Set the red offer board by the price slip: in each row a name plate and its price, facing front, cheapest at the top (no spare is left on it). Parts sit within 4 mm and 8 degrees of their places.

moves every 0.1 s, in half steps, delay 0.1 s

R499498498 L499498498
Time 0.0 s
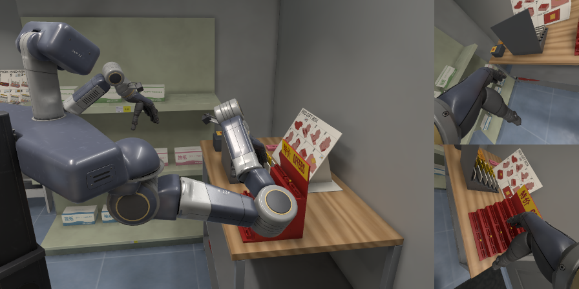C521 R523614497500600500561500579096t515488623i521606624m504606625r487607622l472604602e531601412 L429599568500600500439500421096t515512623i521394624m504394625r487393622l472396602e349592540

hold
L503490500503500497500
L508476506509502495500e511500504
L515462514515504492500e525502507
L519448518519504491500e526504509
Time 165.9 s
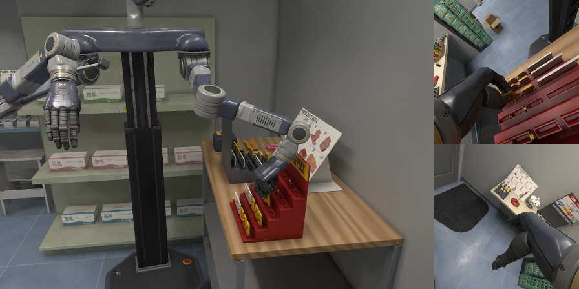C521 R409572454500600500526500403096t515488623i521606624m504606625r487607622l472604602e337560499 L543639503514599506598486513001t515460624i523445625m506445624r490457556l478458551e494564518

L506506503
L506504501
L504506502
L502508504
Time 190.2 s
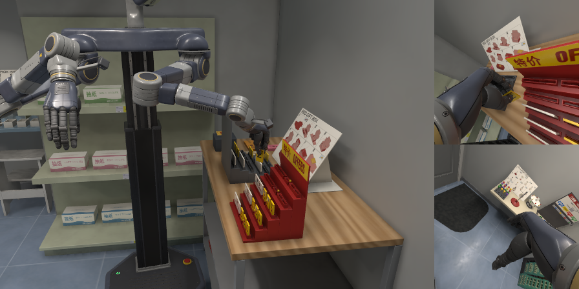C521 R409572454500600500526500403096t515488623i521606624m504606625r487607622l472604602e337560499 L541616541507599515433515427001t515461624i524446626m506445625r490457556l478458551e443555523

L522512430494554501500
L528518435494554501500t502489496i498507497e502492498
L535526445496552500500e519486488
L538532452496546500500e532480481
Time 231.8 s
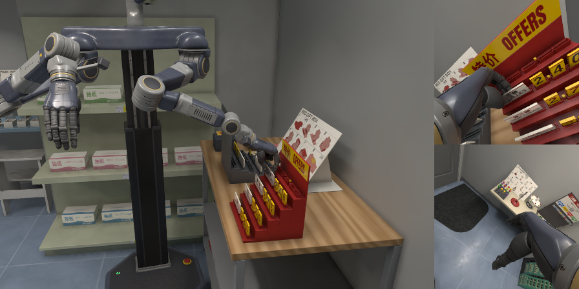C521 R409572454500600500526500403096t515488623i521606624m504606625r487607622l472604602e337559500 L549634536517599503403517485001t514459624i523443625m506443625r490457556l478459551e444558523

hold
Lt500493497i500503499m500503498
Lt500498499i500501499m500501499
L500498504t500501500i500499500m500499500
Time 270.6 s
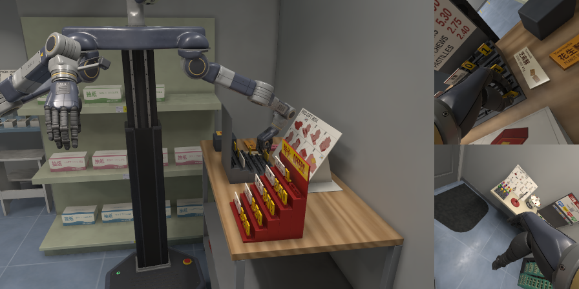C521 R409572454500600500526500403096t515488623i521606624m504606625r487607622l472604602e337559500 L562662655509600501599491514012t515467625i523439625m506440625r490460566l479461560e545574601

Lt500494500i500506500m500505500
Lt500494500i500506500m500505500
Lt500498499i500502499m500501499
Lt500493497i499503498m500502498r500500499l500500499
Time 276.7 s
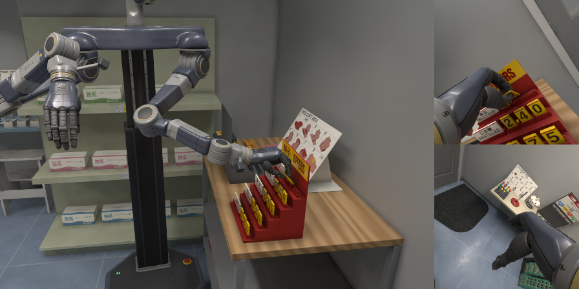C521 R409572454500600500526500403096t515488623i521606624m504606625r487607622l472604602e337559500 L557623505563577510424564488000t515461624i524445625m506445625r490457556l478458551e440587540

L504516504
L502512504e511514505
L504506504e511516507
L508502503
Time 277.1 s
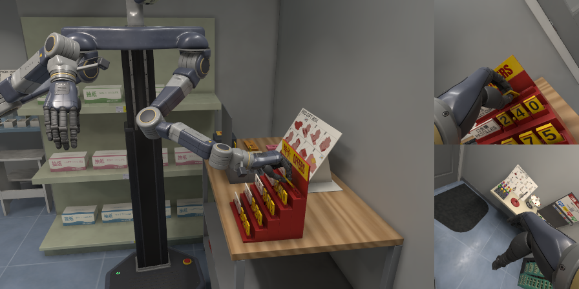C521 R409572454500600500526500403096t515488623i521606624m504606625r487607622l472604602e337559500 L558626505563577511424564487000t515461624i524445625m506445625r490457556l478458551e442590541

L513498505
L519496506
L525498506
L525502506
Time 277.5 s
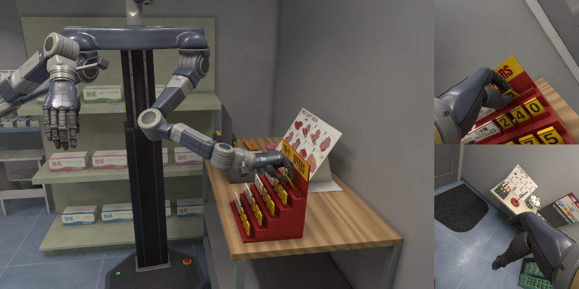C521 R409572454500600500526500403096t515488623i521606624m504606625r487607622l472604602e337559500 L560625505563577511424564487000t515460624i524445625m506445625r490457556l478458551e444591541

L519504506
L513504507
hold
hold
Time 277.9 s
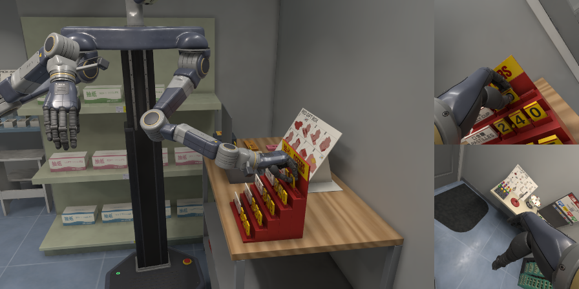C521 R409572454500600500526500403096t515488623i521606624m504606625r487607622l472604602e337559500 L563626505563577511424564487002t515460624i524444626m506444626r490457556l478458551e446591540

hold
Lt501492498i499506498m500506497
L507498505t500497499i500502499m500502499
L505498506t500501500i500499500m500499500
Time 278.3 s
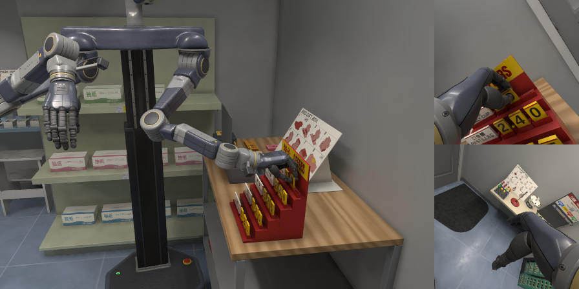C521 R409572454500600500526500403096t515488623i521606624m504606625r487607622l472604602e337559500 L563626505563577511424563487002t515461624i524444626m507444626r490457556l478458551e446591540

L502498504t500502500i500498500m500498500
L500496504t500502500i499497500m500497500
Lt500503500i500496500m500496500
L500492504t500507500i500495500m500492500r500502504l500502503
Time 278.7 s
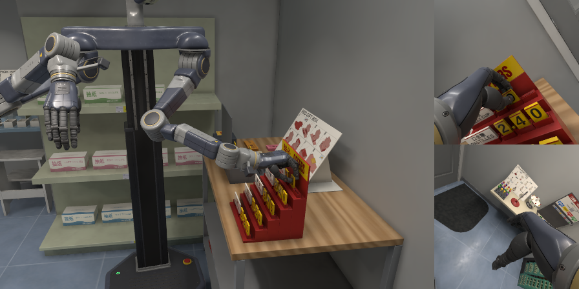C521 R409572454500600500526500403096t515488623i521606624m504606625r487607622l472604602e337559500 L563626506563577511424564487007t515464624i524441626m507442626r490457556l478458551e446591540

L502488502t500508500m499492500l501503504
L502486502t500504500m499491500r500502507l500501504
L502482504498498500500r500500504l501500502
L499472506498494500500m500492502r500500502l500500502e493480487
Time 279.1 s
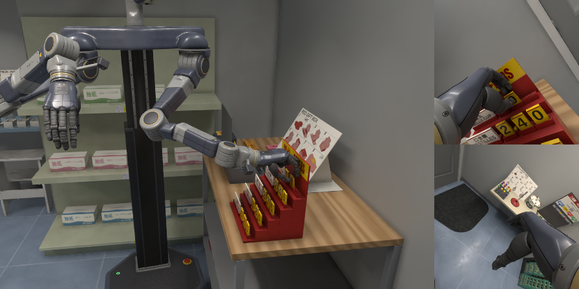C521 R409572454500600500526500403096t515488623i521606624m504606625r487607622l472604602e337559500 L563624506563577511424564487019t515471625i524436626m506439624r490459560l478460554e445591540

L491464511498490502500m501492502r500500502e488472483
L482464518496480502500m501493502l500500502e488468481
L474462524492470501500m501497501r500500502
L469462531490460501500m500504500r500500502l501500502
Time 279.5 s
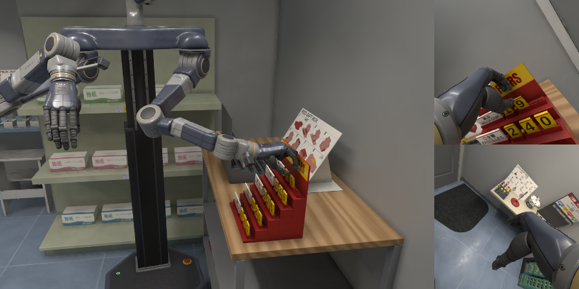C521 R409572454500600500526500403096t515488623i521606624m504606625r487607622l472604602e337559500 L561617508561577515425563480022t515471625i524436626m506431625r490459564l478460557e443585537

L466464541490452501500m500505500
L469472553488448501500e509464471
L476482564488448501500m500502500l500501501e513466471
L481494576488446501500e522478476
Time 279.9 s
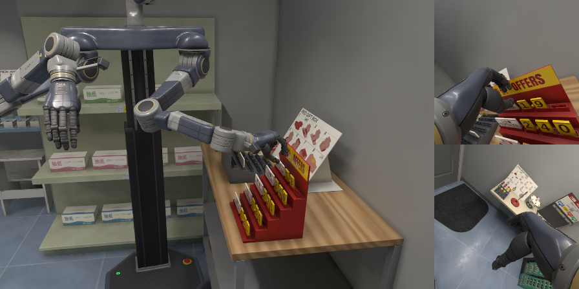C521 R409572454500600500526500403096t515488623i521606624m504606625r487607622l472604602e337559500 L553610517554579528437560451020t515471625i524436626m506435626r490459566l479460558e442579532

L486504588488446499500e528486477
L491512595488446499500e532490479
L495518599488446501500e540496478
L495522601488446501500e546496478
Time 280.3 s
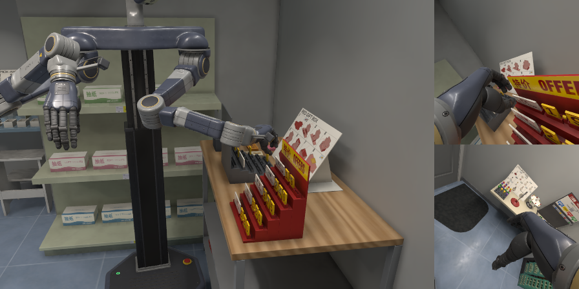C521 R409572454500600500526500403096t515488623i521606624m504606625r487607622l472604602e337559500 L549610535541583539462554425020t515471625i524436626m506436626r490459566l478461559e447575528

L495522601488446501500e552494477
L495518599490446501500e558492477
L493516597490446501500e564492478
L493516593490448501500e571496481
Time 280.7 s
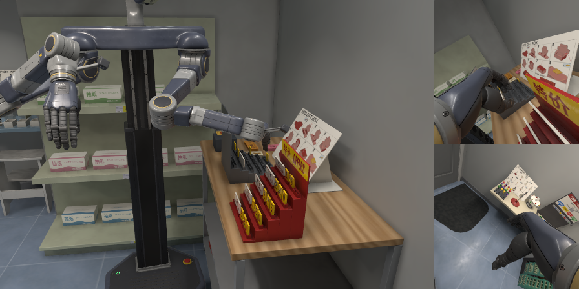C521 R409572454500600500526500403096t515488623i521606624m504606625r487607622l472604602e337559500 L547615556523586545496547412020t515471625i524436626m506436626r490459566l478461559e457574523

L492516591490448501500e579494485
L492516589490446501500e587492488
L492514587490446499500e594494495
L492516585492448499500e599496503
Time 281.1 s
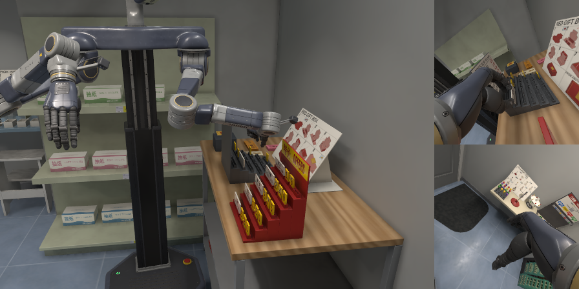C521 R409572454500600500526500403096t515488623i521606624m504606625r487607622l472604602e337559500 L545619576504590544532540414020t515471625i524436626m506436626r490459566l478461559e474573520

L492516583492448501500e603496510
L489518581490446501500e607500522
L487520580490446499500e607498532
L483522576492448499500e602498541
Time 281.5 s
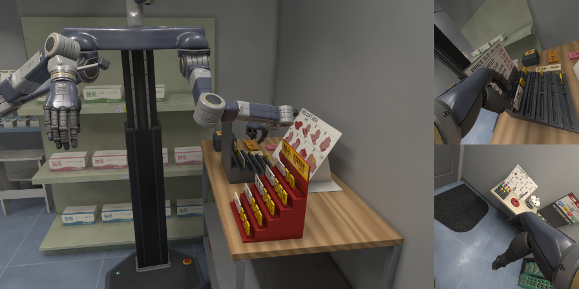C521 R409572454500600500526500403096t515488623i521606624m504606625r487607622l472604602e337560500 L542623594487593536564535431020t515471625i524436626m506436626r490459566l478461559e497572522

L479522572492448501500e597500549
L474524569492448501500e594502560
L472526567492446499500e589502568
L470528563492446499500e581504577
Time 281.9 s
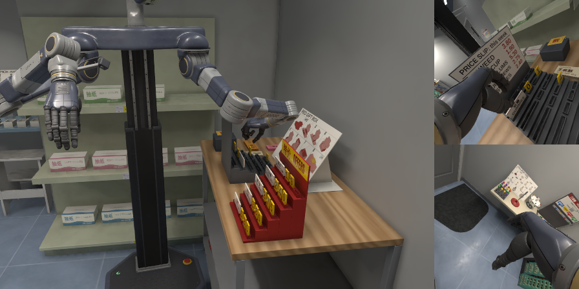C521 R409572454500600500526500403096t515488623i521606624m504606625r487607622l472604602e337560500 L537628609476594522586532460020t515471625i524436626m506436626r490459566l478461559e519572533

L468530561492448499500e574504584
L467530555492452499500e562504585
L468530549492458499500e550506582
L473528539494466499500
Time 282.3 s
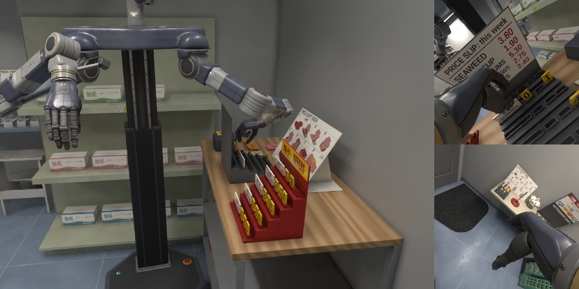C521 R409572454500600500526500403096t515488623i521606624m504606625r487607622l472604602e337559500 L531635621471595505595530495020t515471625i524436626m506436626r490459566l478461559e535573551

L480524528496474498500
L488522517498484498500
L493520509
L496512502
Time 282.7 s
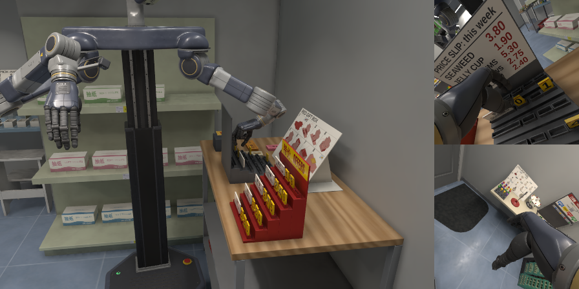C521 R409572454500600500526500403096t515488623i521606624m504606625r487607622l472604602e337560500 L526641627471596496595529514020t515471625i524436626m506436626r490459566l478461559e541575565

L500504500
L500500502
hold
hold
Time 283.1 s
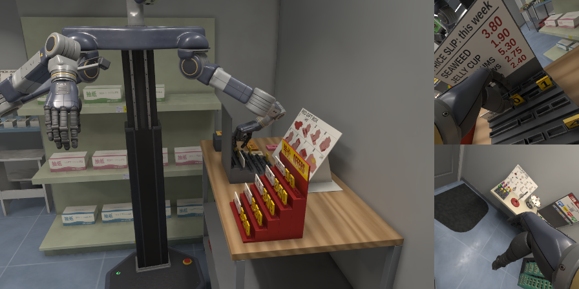C521 R409572454500600500526500403096t515488623i521606624m504606625r487607622l472604602e337559500 L526642627471596496595529514020t515471625i524436626m506436626r490459566l478461559e541576565

hold
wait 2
L496500500
hold
L496500500
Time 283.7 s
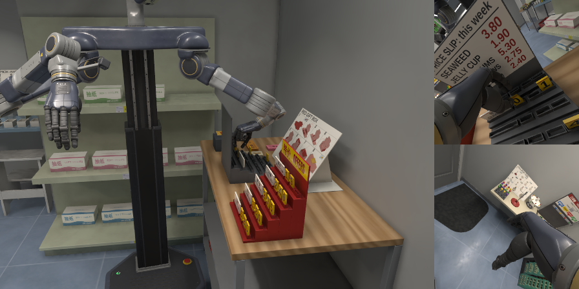C521 R409572454500600500526500403096t515488623i521606624m504606625r487607622l472604602e337559500 L526642627471596496595529513020t515471625i524436626m506436626r490459566l478461559e541576565

hold
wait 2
L498500502t500497499i500503499m500502499
L498504502t501493499i499505499m500504499r500500499l501500499
L498512502t500498500i500502500m500501500r500501500l501500500
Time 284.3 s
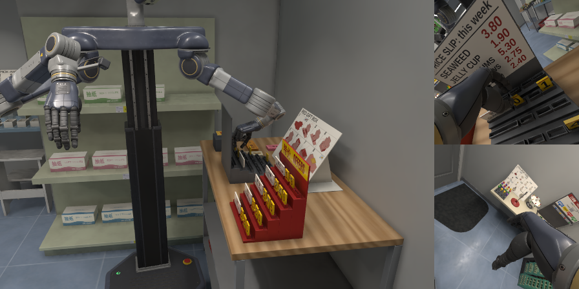C521 R409572454500600500526500403096t515488623i521606624m504606625r487607622l472604602e337559500 L526643627471596496595529513017t515469624i524438625m506437625r490459566l478461559e540576564

L498518502t500496499i500502499m500502499r500500499
L498524502t500501500i500501500m500501500r500500501l500500501e501504508
L500526500t500496499i500502499m500503499r500500499l500500499
L500516500t500501500i500499500m500499500r500500501l500500501
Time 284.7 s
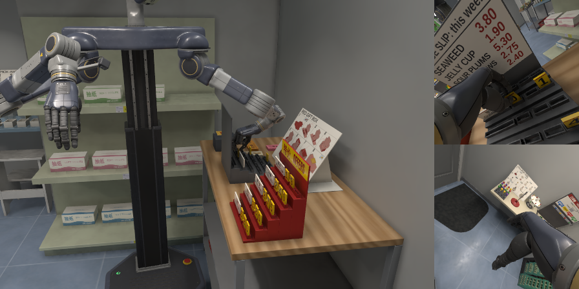C521 R409572454500600500526500403096t515488623i521606624m504606625r487607622l472604602e337559500 L526647627471596496595529513011t515466624i524440625m506439625r490460566l479461559e540577566

Lt500496499i500501500m500501500r500500499l500500499
Lt501493498i499503499m500503499r500500497l500500498
Lt501492498l501500497
Lt499502502i500501501m500502501r500500502l500500501
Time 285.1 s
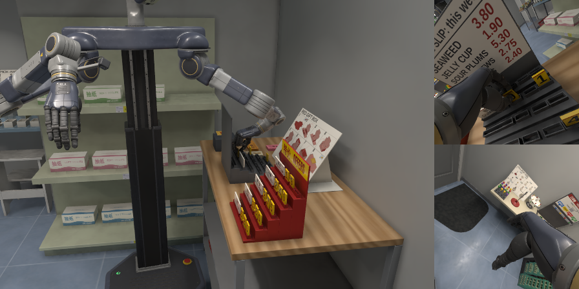C521 R409572454500600500526500403096t515488623i521606624m504606625r487607622l472604602e337559500 L526648627471596496595529513004t516461622i523442624m506442624r490460564l479461558e540578566

Lt499506502i501496501m500498501
Lt500501500i500499500m500499500r500500501
Lt501492498i499504499m499504499r500500497l500499498
Lt501489497i499506499m499506499l501499497
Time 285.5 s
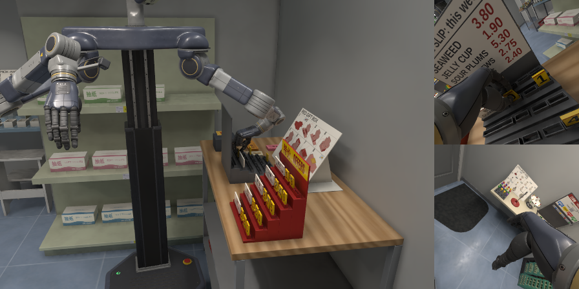C521 R409572454500600500526500403096t515488623i521606624m504606625r487607622l472604602e337559500 L526648627471596496595529513007t515463623i523441625m506441624r490460565l478461559e540578566

Lt499501501i501502501m500503501r500500502l500500501
Lt500502500i501499500m500499500r500500503
Lt500496499i500501499m500501499r500499500l500500501
Lt501491497i499503498m500503498r500500497l501500497
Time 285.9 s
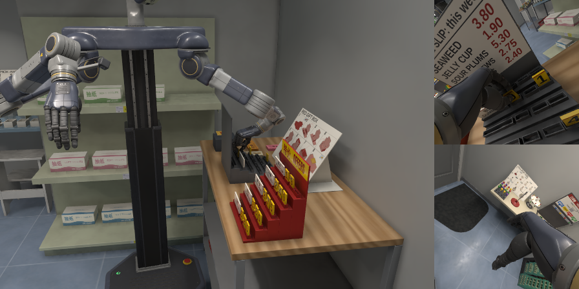C521 R409572454500600500526500403096t515488623i521606624m504606625r487607622l472604602e337559500 L526648627471596496595529513004t515462623i524443625m506443625r490460565l478461559e540578566

Lr500500497
Li499504499m500504498r500500497l501499497
Lr500500497l501499498
L498496502r500500497l500500498
L498482500r500500497l500500498
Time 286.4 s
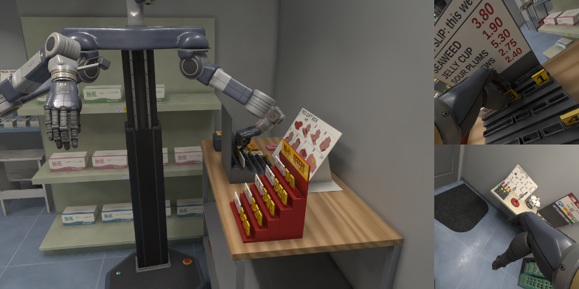C521 R409572454500600500526500403096t515488623i521606624m504606625r487607622l472604602e337559500 L526648627471596496595529513002t515460623i523443625m506443625r490460561l479460555e540578566

L502464498500504500500l500500498
L509448491502518500500
L514438483504532502500t501492498r499499498l500499498e478480432
L517436470506542501500e462478411
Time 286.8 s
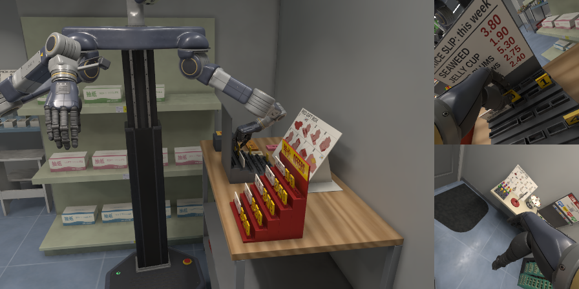C521 R409572454500600500526500403096t515488623i521606624m504606625r487607622l472604602e337559500 L527642626471596498595529508001t515460623i523443625m506444624r491460558l479460553e539576561

L520436458508550501500e443484401
L521442444510552499500t501492497m500504499r500498499l500499499e422486395
L520450430510554499500e406488400
L520460418508554499500e393488407
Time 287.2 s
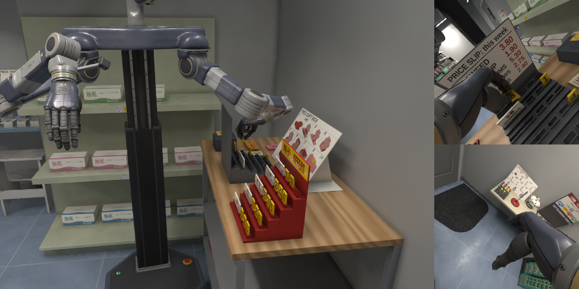C521 R409572454500600500526500403096t515488623i521606624m504606625r487607622l472604602e337559500 L532628617474595514593529476001t515460624i523443625m506444624r490459556l478459551e527572541

L522466408508554497500e384488420
L519470402508554497500e377488435
L514474396506554497500e377488451
L512478392506554499500e378490465
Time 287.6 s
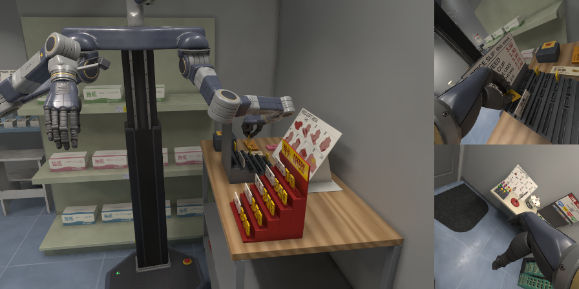C521 R409572454500600500526500403096t515488623i521606624m504606625r487607622l472604602e337559500 L537620598484594529576530442001t516460623i523443625m506444625r490457556l478458551e502569523

L508480391506554499500e384494479
L504482391506554499500e389494490
L502484393508554499500e402498501
L498484394508554499500e408498508
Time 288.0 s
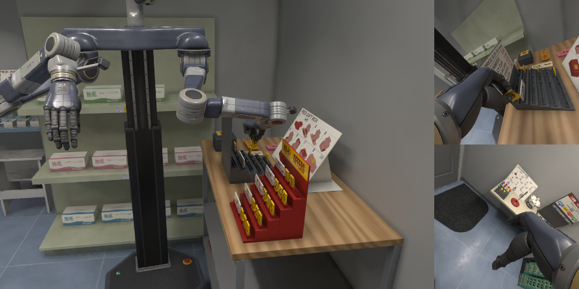C521 R409572454500600500526500403096t515488623i521606624m504606625r487607622l472604602e337559500 L540615574499593537546533418001t516460623i523443625m506444625r490457556l478458551e476567518

L494486394506552499500e417500514
L492486394506554499500e427502517
L492488394508554499500e435502518
L492488392508554499500e446500519
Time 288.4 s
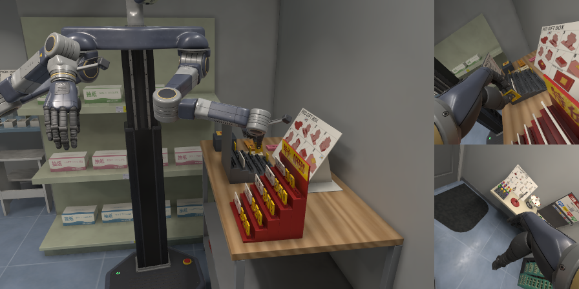C521 R409572454500600500526500403096t515488623i521606624m504606625r487607622l472604602e337559500 L539612550516590540511538408001t516460623i523443625m506444625r490457556l478458551e457567521

L492488394508554499500e455502518
L492490396508554499500e463504517
L493492398508554501500e471506515
L497494402508554501500e477508514
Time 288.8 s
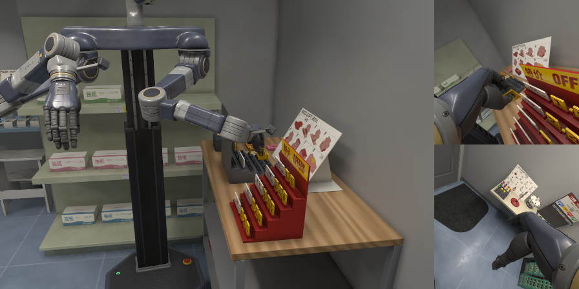C521 R409572454500600500526500403096t515488623i521606624m504606625r487607622l472604602e337559500 L538610526532588536474545414001t516460623i523443625m506444625r490457556l478458551e447568525

L501498407508554499500e481510514
L511502419510554499500e487514513
L520506430512554499500e489520515
L535514447514552497500t500491497e497530516
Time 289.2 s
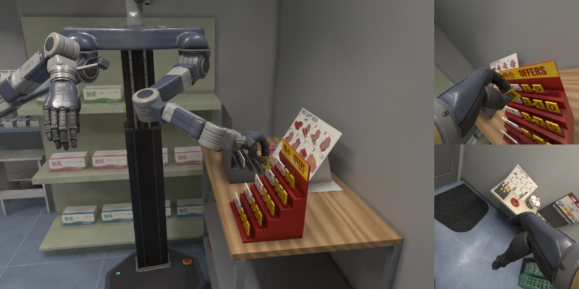C521 R409572454500600500526500403096t515488623i521606624m504606625r487607622l472604602e337559500 L539609505545585527442550436001t516460623i523443625m506444625r490457556l478458551e442570528

L547522462516552495500e504548522
L560528480515548493500e511564529
L566530496513544491500
L561532506511536491500
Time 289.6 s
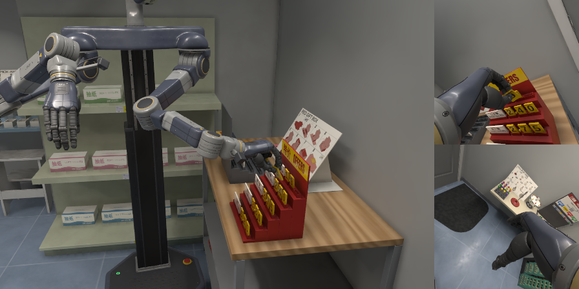C521 R409572454500600500526500403096t515488623i521606624m504606625r487607622l472604602e337560500 L550614494558580516425560472001t515460623i523443625m506444625r490457556l478458551e443583534

L549532510507526493500
L531528509504514496500
L513522507502506498500
L504512504
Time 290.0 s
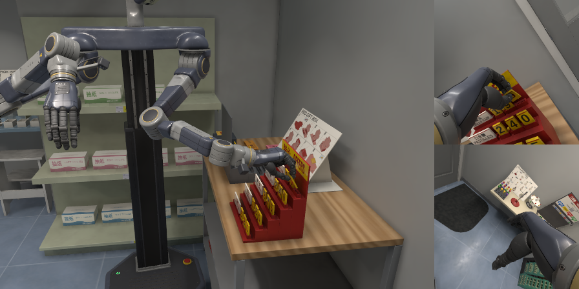C521 R409572454500600500526500403096t515488623i521606624m504606625r487607622l472604602e337560500 L559620495563577511424564488001t515460623i523443625m506444625r490457556l478458551e446589537

L502504504
L500500504498500500500
hold
hold
